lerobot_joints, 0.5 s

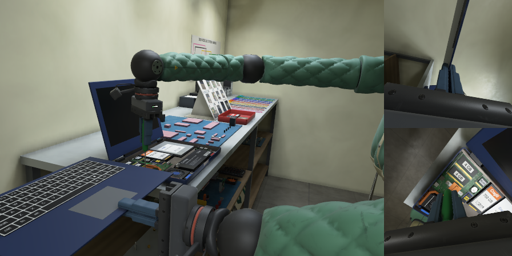R joints 90 -3 -89 69 -91 90 -163, 808 293 107, 0 0 -100, 82 -57 0, 17. L joints 61 98 -92 123 -56 -39 48, 653 614 87, 100 0 0, 0 0 100, 3. Torso joints 593. Base. Camera 392 999 343, 35 -91 -23, -93 -37 6
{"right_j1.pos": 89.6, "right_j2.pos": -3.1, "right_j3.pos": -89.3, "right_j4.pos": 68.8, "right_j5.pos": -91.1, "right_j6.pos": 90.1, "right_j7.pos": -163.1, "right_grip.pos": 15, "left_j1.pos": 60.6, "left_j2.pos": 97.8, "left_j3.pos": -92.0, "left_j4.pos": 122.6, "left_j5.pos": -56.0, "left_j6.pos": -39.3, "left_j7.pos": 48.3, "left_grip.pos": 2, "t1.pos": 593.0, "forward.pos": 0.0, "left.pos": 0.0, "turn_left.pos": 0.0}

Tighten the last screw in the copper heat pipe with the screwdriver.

{"right_j1.pos": 89.1, "right_j2.pos": -3.1, "right_j3.pos": -88.6, "right_j4.pos": 68.8, "right_j5.pos": -92.0, "right_j6.pos": 90.8, "right_j7.pos": -102.9, "right_grip.pos": 0, "left_j1.pos": 60.6, "left_j2.pos": 97.7, "left_j3.pos": -92.1, "left_j4.pos": 122.5, "left_j5.pos": -56.6, "left_j6.pos": -39.8, "left_j7.pos": 48.8, "left_grip.pos": 0, "t1.pos": 592.0, "forward.pos": 0.0, "left.pos": 0.0, "turn_left.pos": 0.0}
